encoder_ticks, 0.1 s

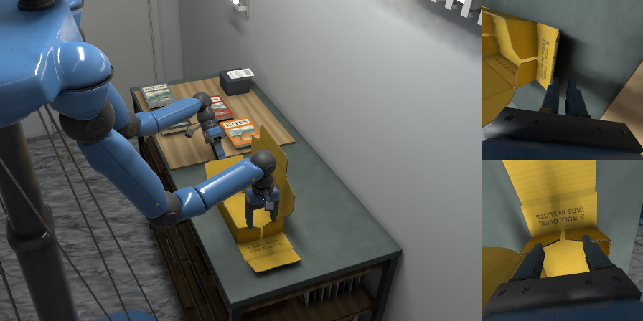R joints -11 18 83 0 -101 -79, 537 -125 80, 1 0 -100, -100 0 -1, 69. L joints 20 17 73 36 -95 -17, 539 246 59, 13 -58 -80, 1 81 -58, 17. Torso joints 845. Base. Camera 30 -1215 1189, 30 75 -59, 93 -37 1
1921,2254,2995,2047,898,1151,69,2279,2243,2880,2461,969,1857,17,845,0,0,2048

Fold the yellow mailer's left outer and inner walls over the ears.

1923,2256,2977,2050,909,1149,70,2274,2243,2893,2482,953,1875,50,844,0,0,2048
